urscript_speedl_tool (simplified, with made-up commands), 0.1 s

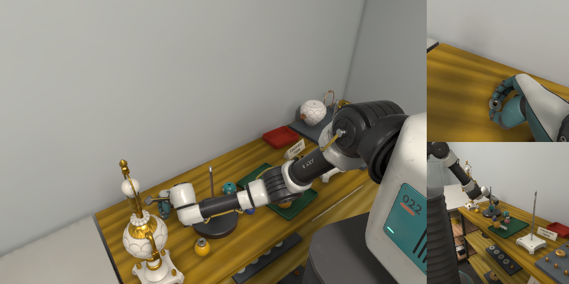R -234 830 721, -25 97 -4, -36 -5 93, 23, tips 16 29 124, 24 66 125, 6 67 125, -10 40 63, -21 39 56. Base. Camera 855, -3 58 82, 100 6 0

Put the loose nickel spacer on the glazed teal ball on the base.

speedl(in_tool([0.015, 0.002, -0.048, 0.00, 0.00, 0.00]), a=5)
rq_move(235)
set_thumb([0.000, 0.000, 0.000])
set_index([0.000, 0.000, 0.000])
set_middle([0.000, 0.000, 0.000])
set_ring([0.000, -0.001, -0.016])
set_little([0.000, 0.000, 0.000])
set_base([0.000, 0.000, 0.00])
